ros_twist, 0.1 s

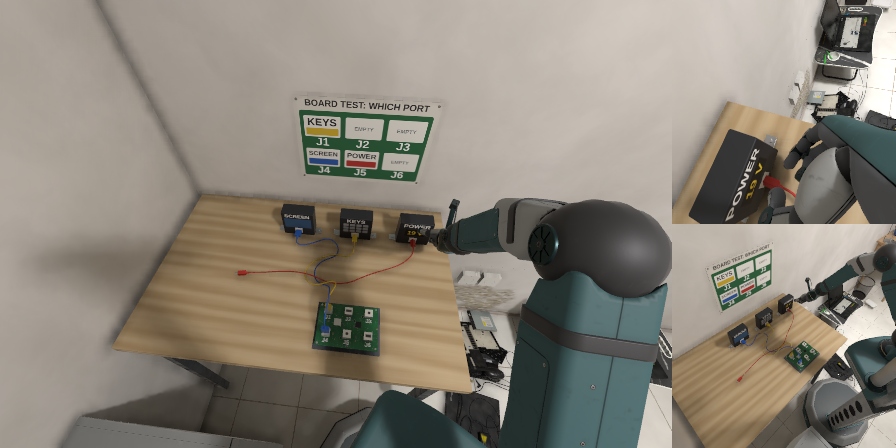R 579 318 114, 23 78 -58, 46 -61 -64, 15, tips 17 26 106, 17 68 108, 6 44 75. Base. Head 38 51. Camera 0 220 798, 50 39 -77, 61 -79 0

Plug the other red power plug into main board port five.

twist: {linear: {x: 0.000, y: -0.002, z: 0.087}, angular: {x: 0.00, y: 0.00, z: 0.00}}
gripper: {position: 0.015}
thumb: {thumb_x: 0.000, thumb_y: 0.000, thumb_z: 0.000}
index: {index_x: 0.000, index_y: 0.000, index_z: 0.000}
middle: {middle_x: 0.000, middle_y: 0.000, middle_z: 0.000}
cmd_vel: {linear: {x: 0.000, y: 0.000}, angular: {z: 0.00}}
head: {pan: 0.00, tilt: 0.00}
